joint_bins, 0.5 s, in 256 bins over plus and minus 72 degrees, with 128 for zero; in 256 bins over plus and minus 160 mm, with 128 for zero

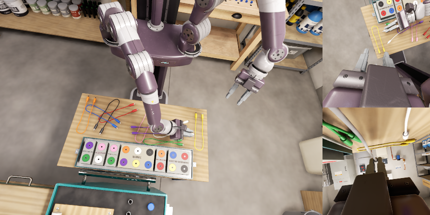R joints -31 67 25 56 -84 -49 -142, 460 249 66, -4 85 -52, -100 -5 0, 11. L joints 50 3 20 114 39 45 -108, 351 382 292, 39 -22 -89, -49 -87 0, 44. Torso joints 811. Base. Camera 706 28 873, -42 6 -90, -8 99 11

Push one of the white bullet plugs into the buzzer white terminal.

136 95 133 153 119 124 132 0 128 128 128 128 128 128 128 119 128 128 128 128
